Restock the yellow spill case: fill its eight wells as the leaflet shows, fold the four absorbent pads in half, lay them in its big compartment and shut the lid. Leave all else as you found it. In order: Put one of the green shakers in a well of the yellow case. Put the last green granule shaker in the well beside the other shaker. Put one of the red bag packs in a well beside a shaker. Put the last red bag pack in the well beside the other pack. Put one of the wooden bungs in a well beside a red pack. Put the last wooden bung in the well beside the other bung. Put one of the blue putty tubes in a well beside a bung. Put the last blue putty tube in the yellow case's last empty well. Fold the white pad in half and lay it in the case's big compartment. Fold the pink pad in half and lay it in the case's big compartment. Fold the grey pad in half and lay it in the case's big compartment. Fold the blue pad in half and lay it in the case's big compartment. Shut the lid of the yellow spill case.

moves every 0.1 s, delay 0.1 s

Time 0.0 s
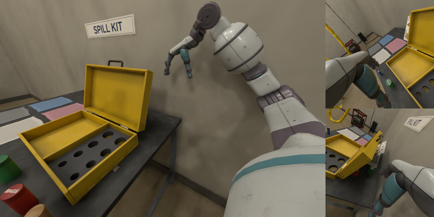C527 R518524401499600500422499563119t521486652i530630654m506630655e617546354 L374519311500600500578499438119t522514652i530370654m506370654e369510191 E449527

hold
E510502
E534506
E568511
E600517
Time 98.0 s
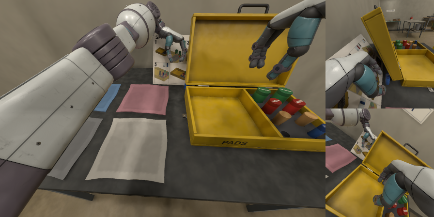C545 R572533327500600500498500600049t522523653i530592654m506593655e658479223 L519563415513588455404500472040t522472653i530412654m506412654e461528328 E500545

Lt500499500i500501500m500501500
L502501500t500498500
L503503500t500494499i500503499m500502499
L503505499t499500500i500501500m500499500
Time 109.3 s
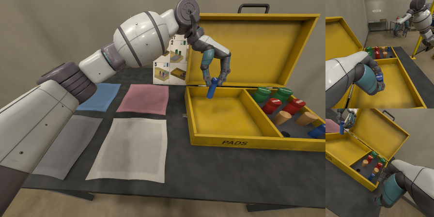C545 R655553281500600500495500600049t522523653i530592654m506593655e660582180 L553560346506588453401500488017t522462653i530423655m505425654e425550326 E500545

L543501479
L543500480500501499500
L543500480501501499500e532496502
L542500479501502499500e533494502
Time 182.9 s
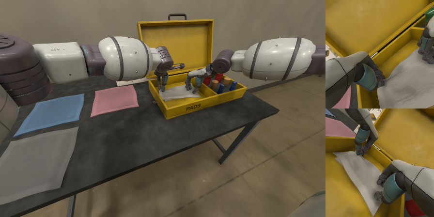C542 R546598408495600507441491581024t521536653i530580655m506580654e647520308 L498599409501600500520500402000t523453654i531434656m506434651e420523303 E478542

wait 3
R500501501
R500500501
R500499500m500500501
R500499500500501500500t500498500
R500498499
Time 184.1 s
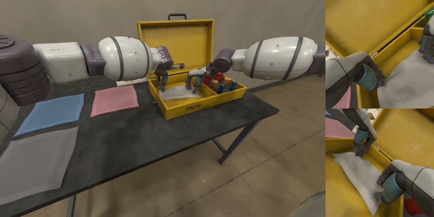C542 R546596408495600507444491583027t521534653i530581655m506581655e647520308 L498599409501600500520500402000t523453654i531434656m506434651e420523303 E478542

R500497497500504500500
R500498497500504500500
R500499497500505499500
R499499497500505499500
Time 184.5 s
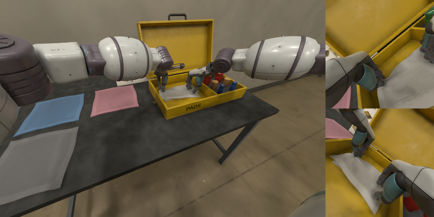C542 R547595406496600507449491586025t521535653i530581655m506581655e648520307 L498599409501600500520500402000t523453654i531434656m506434651e420523303 E478542

R499499497500505500500
R500500497499505500500
R500500497499505500500
R500500497500505500500
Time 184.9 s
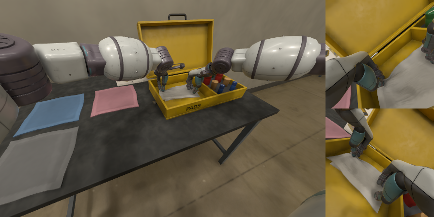C542 R546595405496600507456492589025t521535653i530581655m506581655e648520307 L498599409501600500520500402000t523453654i531434656m506434651e420523303 E478542

R500500497500505500500
R500500497500504500500
R500500497500504499500
R500500496500505499500
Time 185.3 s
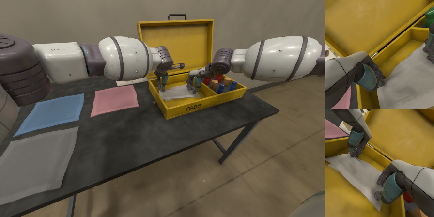C542 R547595404497600507462492592025t521535653i530581655m506581655e648520307 L498599409501600500520500402000t523453654i531434656m506434651e420523303 E478542

R499500496500505500500
R499500497500505500500
R500500497500505500500
R500501497499505500500
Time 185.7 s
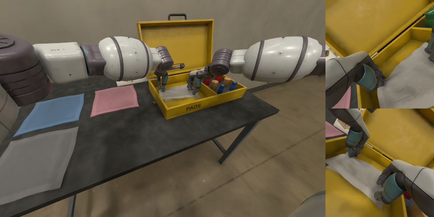C542 R546595402498600507469492595025t521535653i530581655m506581655e648519307 L498599409501600500520500402000t522453654i531434656m506434651e420523303 E478542

R500502497499505500500
R500502497500504499500
R500502497500504499500
R500502497500504500500
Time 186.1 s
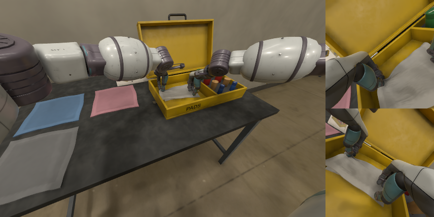C542 R546595401498600507475493597025t521535653i530581655m506581655e648519307 L498599408501600500520500402000t522453654i531434656m506434651e420523303 E478542

R500503497500504500500
R500503498500503500500
R500503499500503500500
R500503499
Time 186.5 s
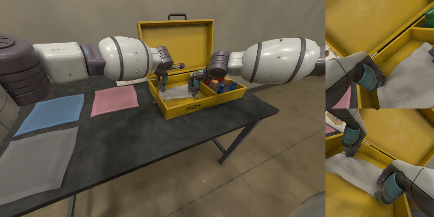C542 R546596400498600507480493598025t521535653i530581655m506581655e647519308 L498599409501600500520500402000t522453654i531434656m506434651e420523303 E478542

R500503499
R500503499
Rm500500499
R500502500i500499499
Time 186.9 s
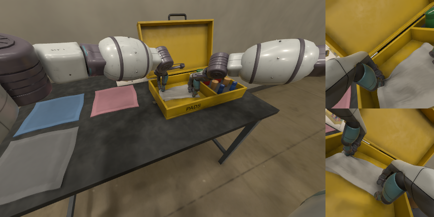C542 R546597399498600507482493598025t521535653i530581655m506581655e647519308 L498599409501600500520500402000t522453654i531434656m506434651e420523303 E478542

hold
R500502501
R500502500
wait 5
Ri500500501m500500501
R500502500
hold
hold
R500503501i499500500
hold
R501502500
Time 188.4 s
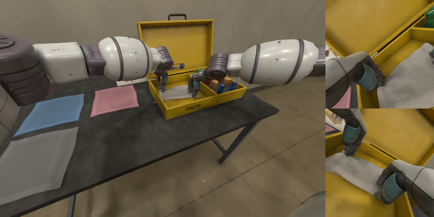C542 R546598400498600507481492598024t521535653i529580655m506580655e647519308 L498599409501600500520500402000t522453654i531434656m506434651e421523304 E478542

R501502500i500501500
R501502500499501500500
hold
hold
R500503500501500500500t500500499i501501499
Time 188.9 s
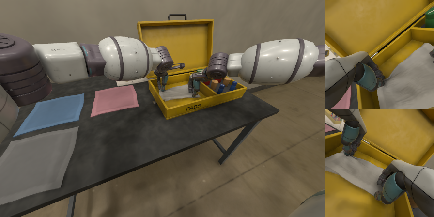C542 R547598399498600507482493598025t521535653i529580655m506581655e647519308 L498599409501600500520500402000t522453654i531434656m506434651e421523303 E478542

R500503499504500500500
R501504499506500501500
R501504498507500501500m500501499
R501504498506500501500
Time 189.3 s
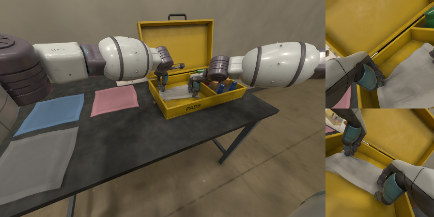C542 R547598399498599513482487598024t521536652i530581654m506580655e648520307 L498599409501600500520500402000t522453654i531434656m506434651e421523304 E478542

R500503500t500499501i500500501
hold
R500503501m500499501
Rt501499501i500499500
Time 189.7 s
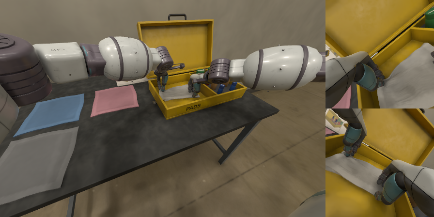C542 R546598399497599517482483597025t521536653i530581655m506581654e650522306 L498599409501600500520500402000t522453654i531434656m506434651e421523304 E478542

hold
Rt501498501
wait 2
Rt501502501i500496500m500496500
R501503501t500504500i500495500m500494500
Rt500505500i500494500
R500502501t500505500i500494500m500494500
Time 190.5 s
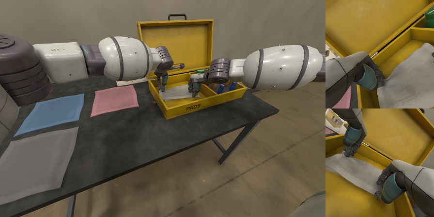C542 R547597399497599517482483597019t521538653i530578655m506578655e650522306 L498599409501600500520500402000t522453654i531434656m506434651e420523304 E478542

R500502500t500504500i500494500m500494500
Rt500504500i500494500m500494500
Rt500505500i500493500m500494500
Ri500493499m500494499
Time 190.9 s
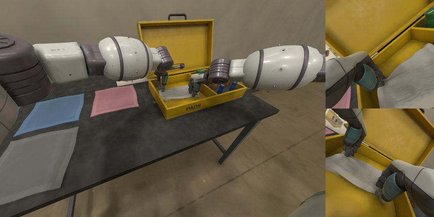C542 R547598399497599517482483597007t521543653i530571655m506571655e650522305 L498599409501600500520500402000t522453654i531434656m506434651e421523303 E478542

Rt500505500i500493499m500494499
Rt500506499i500493499m500494499
Rt500502499i499498499m500494499
Rt501514496i499490497m500495498
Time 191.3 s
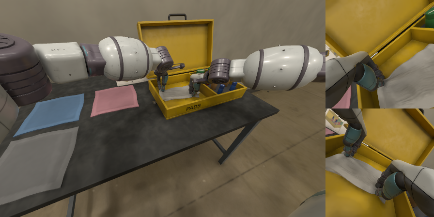C542 R547597399497598517482483597001t521545654i531567656m506566655e650522305 L498599409501600500520500402000t522453654i531434656m506434651e421523303 E478542

Rt503528490i498482492m501491495
Rt505539483i499474488m501488493
Rt505539483i499475488
hold
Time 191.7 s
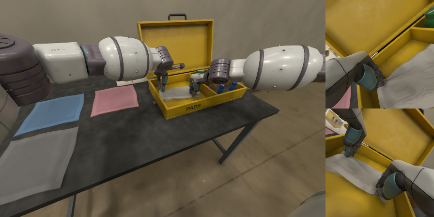C542 R546597399497598517482483597000t520546654i528565655m505565655e650522305 L498599409501600500520500402000t522453654i531434656m506434651e421523303 E478542

R501502500
Rm502488494
hold
hold
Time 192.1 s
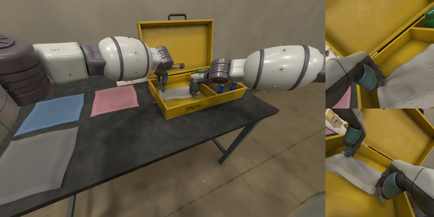C542 R547597399497598517482483597000t522547654i530565655m505561653e650522305 L498599409501600500520500402000t522453654i531434656m506434651e420523303 E478542

Rt504538483i498475488
hold
hold
hold
hold
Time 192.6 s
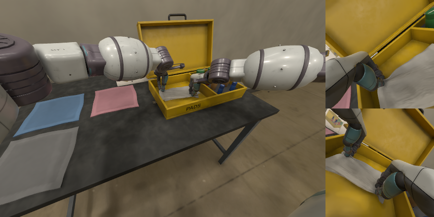C542 R547597399497598517482483597000t523547654i531565655m505560653e650522305 L498599409501600500520500402000t522453654i531434656m506434651e420523303 E478542

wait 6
R500502501
hold
R500501500
R500500500
hold
R500499501
R500498501
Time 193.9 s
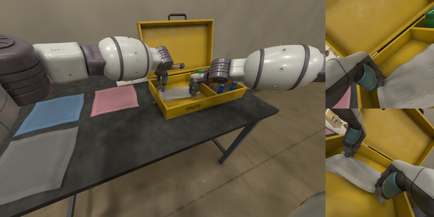C542 R547597399497599517482483597000t523547654i531565655m505560653e650522305 L498599409501600500520500402000t522453654i531434656m506434651e420523303 E478542

R500497501
R500497501
R500497502
R500496502
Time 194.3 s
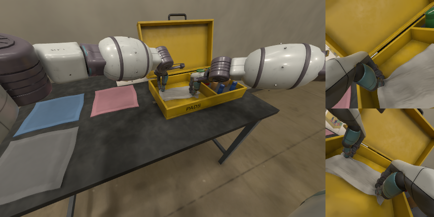C542 R547596399497599517482483597000t523547654i531565655m505560653e650522305 L498599408501600500520500402000t522453654i531434656m506434651e420523303 E478542

R500496501
R500496501
R500497501
R500496502
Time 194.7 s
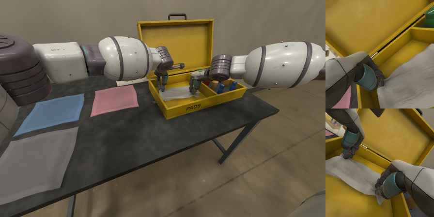C542 R547594400497599517482483597000t523547654i531565655m505560653e650521305 L498599409501600500520500402000t522453654i531434656m506434651e420523303 E478542

R500496502
R499496501
R500496501
R500496501
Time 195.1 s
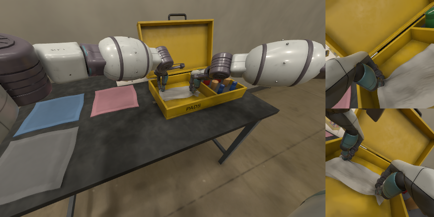C542 R546592400497599517482483597000t523547654i531565655m505560653e650521305 L498599408501600500520500402000t522453654i531434656m506434651e420523303 E478542

R500497501
R500497501
R500497502
R500496502
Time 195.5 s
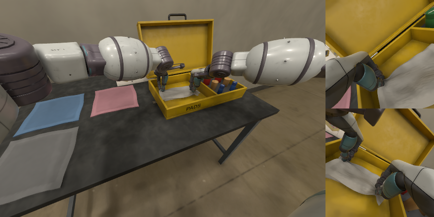C542 R547591401497599517482483597000t523547654i531565655m505559653e650520305 L498599408501600500520500402000t522453654i531434656m506434651e420523303 E478542

R500496501
R500496501
R500497501
R500497502
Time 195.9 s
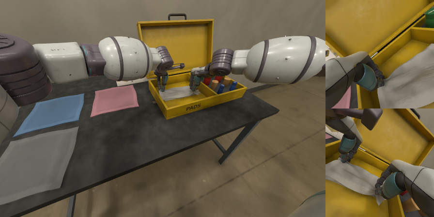C542 R547589401497599517482483597000t523547654i531565655m505559653e650520305 L498599409501600500520500402000t522453654i531434656m506434651e420523303 E478542

hold
R500498501
R500498501
hold
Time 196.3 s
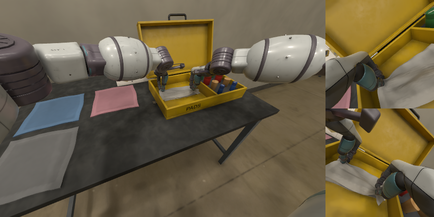C542 R547588402497599517482483597000t522547654i531565655m505559653e650519305 L498599408501600500520500402000t522453654i531434656m506434651e420523303 E478542

hold
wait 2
R500498502500499500500
R499496504
R499492507499498500500
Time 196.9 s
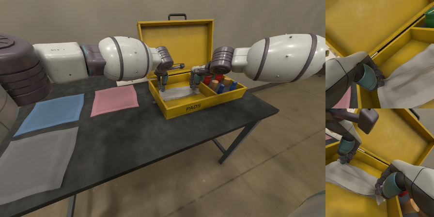C542 R547588402497599517482483597000t522547654i531565655m505559653e649519305 L498599408501600500520500402000t522453654i531434656m506434651e420523303 E478542

R498490510498497500500
R498488513498496500500
R498487514498496500500
R497487516498496500500
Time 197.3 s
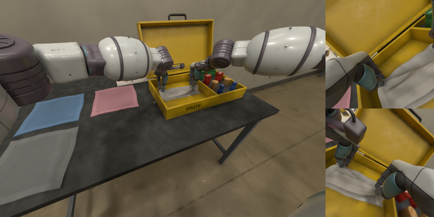C542 R546583407496599514477485596000t522547654i531565655m505559653e648517307 L498599408501600500520500402000t522453654i531434656m506434651e420523303 E478542

R496487517499495499500
R496488519499494499500e490493509
R496489520498494500500
R496492521498494500500
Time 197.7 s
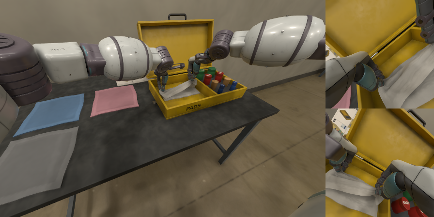C542 R544578414497599512470488595000t523547654i531565655m505559653e644512310 L498598408501600500520500402000t522453654i531434656m506434651e421522303 E478542

R496492522499494500500
R495496521499494500500
R495499521499494500500
R495501520499494499500
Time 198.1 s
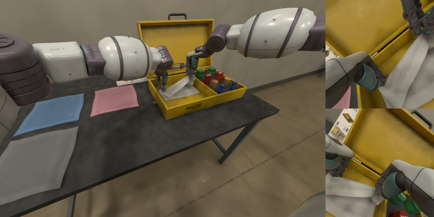C542 R542575422496600509462490592000t523547654i531565655m505559652e638509314 L498598408501600500520500402000t522453654i531434656m506434651e420522303 E478542

R496502518500495499500
R497502513500497500500
R499502508500498500500
R500499504
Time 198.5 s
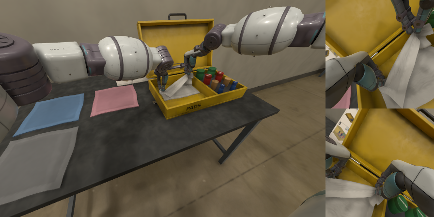C542 R540576429496600507456492589000t523547654i531565655m505559652e633507319 L499598408501600500520500402000t522453654i531434656m506434651e421522303 E478542

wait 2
R500500500
hold
R498498501
R496496501
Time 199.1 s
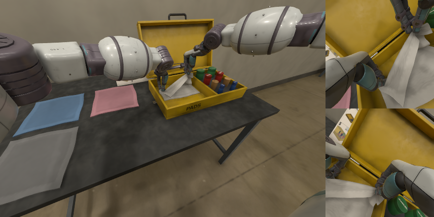C542 R540576429496600508455491589000t523547654i531565655m505559652e632507319 L498598408501600500520500402000t522453654i531434656m506434651e420522303 E478542

R492492501
R490490501
R489488502
R489489503
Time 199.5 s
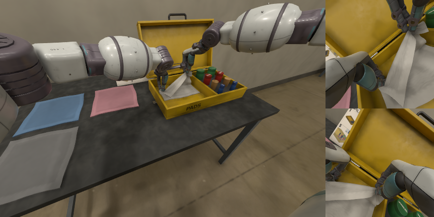C542 R537573430496600508455491589000t523547654i531565655m505559652e631505320 L498598408501600500520500402000t522453654i531434656m506434651e420522303 E478542

R491492505
R493497507
R496503509
R499509510
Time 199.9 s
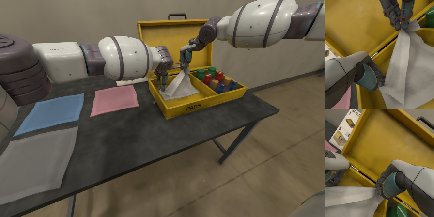C542 R534570431496600508455491589000t523547654i531565655m505559652e627503322 L498598408501600500520500402000t522453654i531434656m506434651e421522303 E478542

R502513509
R503516508e499510504
R504516508e499510504
R504516507
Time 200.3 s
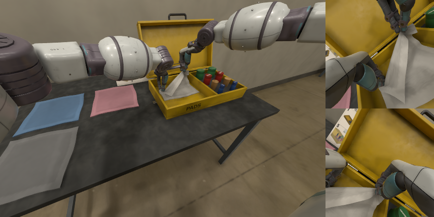C542 R534574435496600508455492589000t523547654i531565655m505559652e625505325 L498598408501600500520500402000t522453654i531434656m506434651e421522303 E478542

R503512506
R502509504
hold
hold
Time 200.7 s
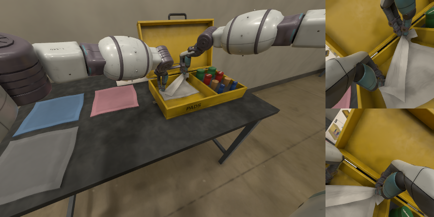C542 R535580438496600508455492589000t523547654i531565655m505559652e624507326 L498598408501600500520500402000t522453654i531434656m506434651e421522303 E478542

R500500500
hold
hold
R502499498
R504497494
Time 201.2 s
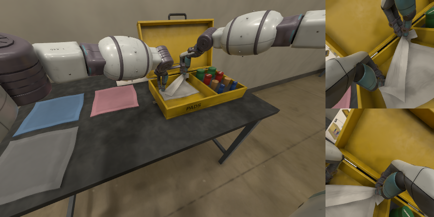C542 R535580438496600508455491589000t523547654i531565655m505559652e624507326 L498598408501600500520500402000t522453654i531434656m506434651e420522303 E478542

R507496489
R508496485
R509498483
R509500482
